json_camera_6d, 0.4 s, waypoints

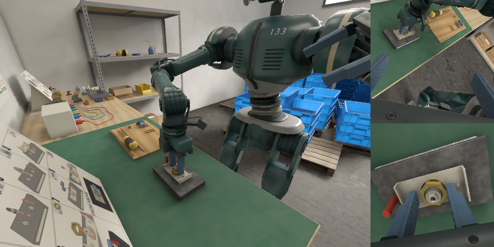R -27 135 523, 2 90 43, 56 35 -75, 37. L 270 -122 335, -73 36 59, 21 -70 69, 110. Base. Camera 388, -3 -91 -42
{"right": {"position": [-0.027, 0.135, 0.523], "rotation": [0.829, -0.254, 0.498, 0.559, 0.348, -0.753], "gripper": 0.037}, "left": {"position": [0.270, -0.122, 0.335], "rotation": [-0.656, -0.621, -0.430, 0.209, -0.696, 0.687], "gripper": 0.110}, "base": [0.000, 0.000, 0.000]}

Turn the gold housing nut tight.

{"right": {"position": [-0.027, 0.135, 0.522], "rotation": [0.645, -0.338, 0.686, 0.764, 0.267, -0.587], "gripper": 0.000}, "left": {"position": [0.270, -0.122, 0.335], "rotation": [-0.656, -0.621, -0.429, 0.209, -0.696, 0.687], "gripper": 0.110}, "base": [0.000, 0.000, 0.000]}
